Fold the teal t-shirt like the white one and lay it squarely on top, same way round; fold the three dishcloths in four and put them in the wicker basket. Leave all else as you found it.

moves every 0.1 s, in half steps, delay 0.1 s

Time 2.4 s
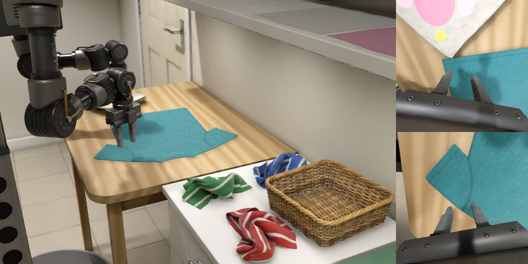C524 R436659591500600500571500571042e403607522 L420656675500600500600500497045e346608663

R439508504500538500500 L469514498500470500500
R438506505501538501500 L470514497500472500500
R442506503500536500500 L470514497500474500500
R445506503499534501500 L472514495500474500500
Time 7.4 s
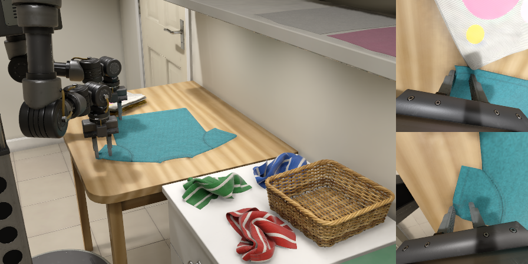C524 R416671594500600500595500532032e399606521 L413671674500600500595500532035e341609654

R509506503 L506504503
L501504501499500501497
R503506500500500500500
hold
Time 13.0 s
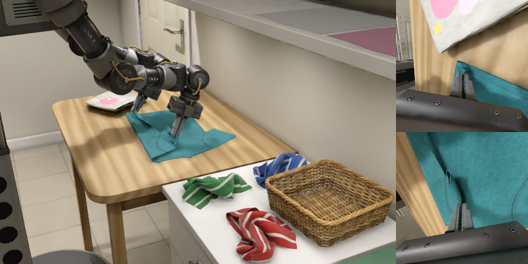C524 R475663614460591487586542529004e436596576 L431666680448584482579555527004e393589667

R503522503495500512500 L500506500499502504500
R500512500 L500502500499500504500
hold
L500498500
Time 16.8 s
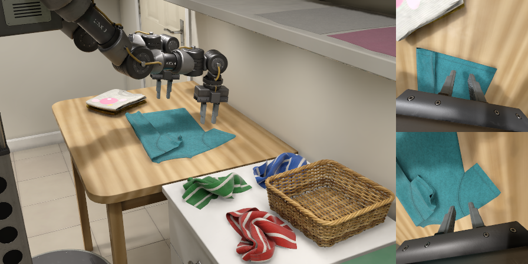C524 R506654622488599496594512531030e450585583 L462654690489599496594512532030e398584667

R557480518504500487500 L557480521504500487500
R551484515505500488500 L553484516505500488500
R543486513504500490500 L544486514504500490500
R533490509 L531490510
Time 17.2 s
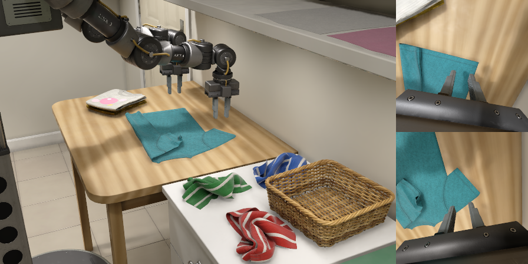C524 R517650626497600499595503532030e456579586 L474650694497600499595503532030e406577669

R517494505501500496500 L519494506501500496500
R506498503
hold
hold
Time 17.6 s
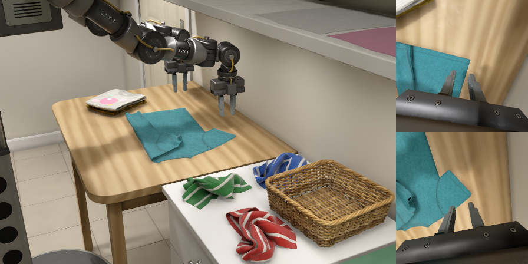C524 R522649627500600500595500532030e458576587 L478649696500600500595500532030e409572670

hold
R500504500e500506497 L500504500e499506501
R500518500e500520497 L500518500e499520501
R500534500e501534499 L497534500e499536501
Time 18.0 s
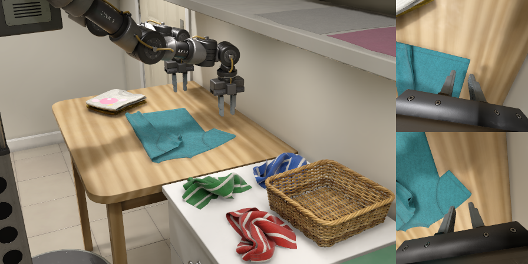C524 R522649627500600500595500532030e458576587 L478649695500600500595500532030e409573670

R500548500e503540500 L499548501e501540501
R501550499e503540500 L500550500e504538501
R500544500e501540501 L501544499e503538500
R500528500e499542499 L501528499e499544499
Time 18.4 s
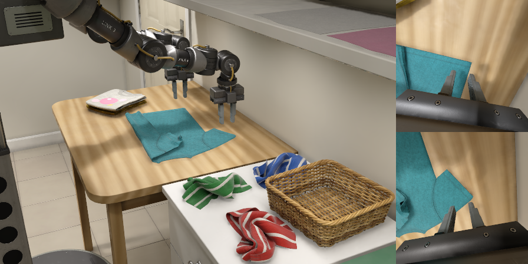C524 R522658627500600500595500532030e459583587 L478658696500600500595500532030e409580670

Re499526499 Le497528500
R499502499
hold
L497502500
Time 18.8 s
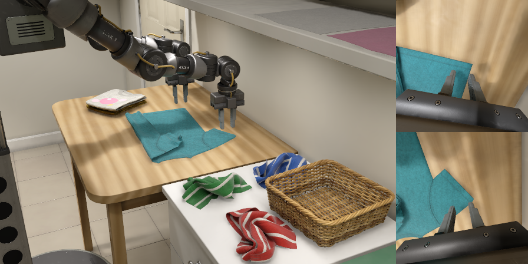C524 R522661627500600500595500532030e458589587 L478661696500600500595500532030e409585670

hold
hold
R500508500e501508501 L500508500e503508500
R500520500e501520501 L500520500e503520500
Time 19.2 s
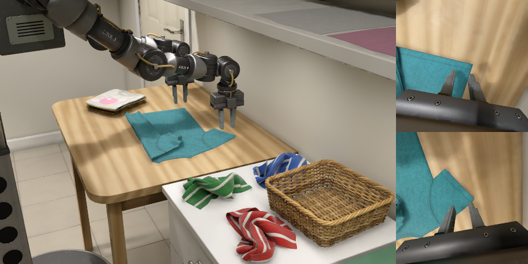C524 R522662627500600500595500532030e458589587 L478662696500600500595500532030e409585670

R500532500e500534500 L500532500e500534500
R501532501e501534499 L500532500e500534500
R500522500e501522499 L500522500e500524500
R500506500e500508500 Le500508500
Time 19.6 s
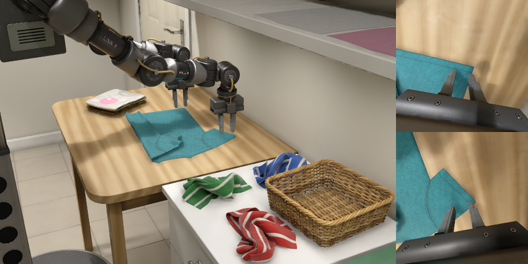C524 R522667627500600500595500532030e458594587 L478667696500600500595500532030e409591670

hold
hold
hold
hold
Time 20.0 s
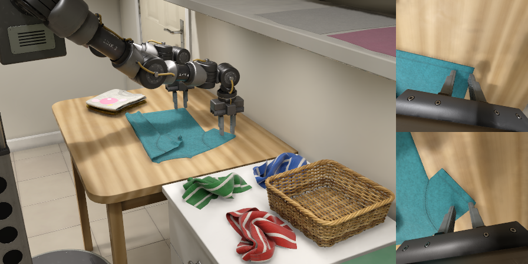C524 R522668627500600500595500532030e458595587 L478668695500600500595500532030e409592670

R503502500500500500508 L504500501500500500508
R507502501 L507500501
R510502501 L511502502
R511504502 L511504502
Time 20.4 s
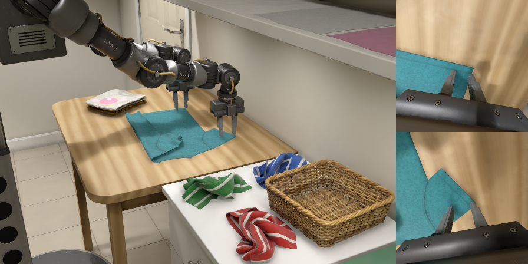C524 R522668627500600500595500532038e459594587 L479668696500600500595500532032e410590670

R507508501 L509506503
R506508503 L507508501
R501510501 L503510500
R500510500 L500510500e513480512
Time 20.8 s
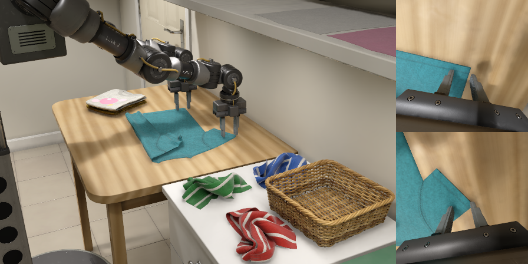C524 R524669627500600500595500532038e462591588 L481669696500600500595500532038e413585672

R499510499 L499510499e509488511
R500508500 L500506500e506490511
R500506500 Le504494507
L499504501e502500504
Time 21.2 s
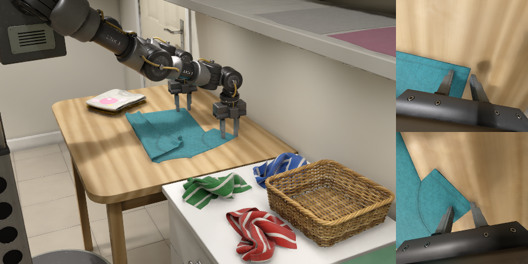C524 R524671627500600500595500532038e463589589 L481671696500600500595500532038e415581674

R500504500499500501500 Le501504501
L500504500e501504501
Le501502501
L500504500500502500500e500500503
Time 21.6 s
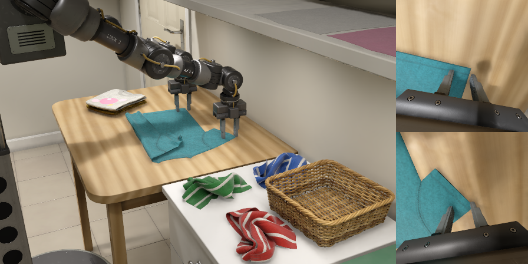C524 R524671627500600500595500532038e464588589 L481671696500600500595500532038e415581674

Le500502503
hold
hold
R500504500500500500490 L499504501500500500488e497506500
R496504499500500500490 L496504502e487526493
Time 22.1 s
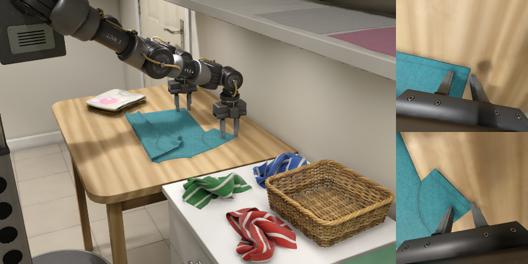C524 R524671627500600500595500532038e464588589 L481671696500600500595500531038e415581675

R491504497500500500490 L491504497e477544487
R491504497 Le478538488
R494504497500500500497 L494504497
hold
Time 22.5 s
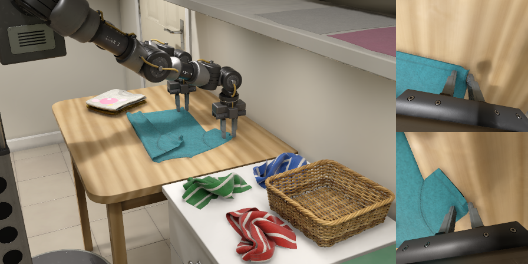C524 R523671627500600500595500532028e462591589 L480671696500600500595500531026e412586673

hold
hold
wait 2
R494504497499500501490 L493504499500500500490
R490504496499500501490 L490504496500500500490
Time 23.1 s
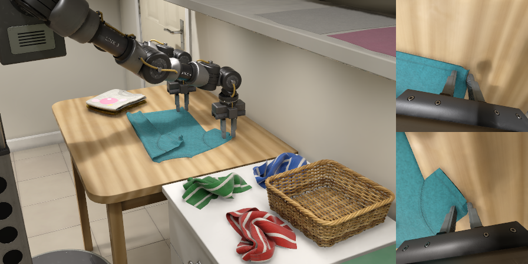C524 R523671627500600500595500532025e461591588 L480671696500600500595500531026e411587673

R490504496500500500490 L491504497500500500490
hold
R499506499500500500497 L500504500500500500497
L500504500
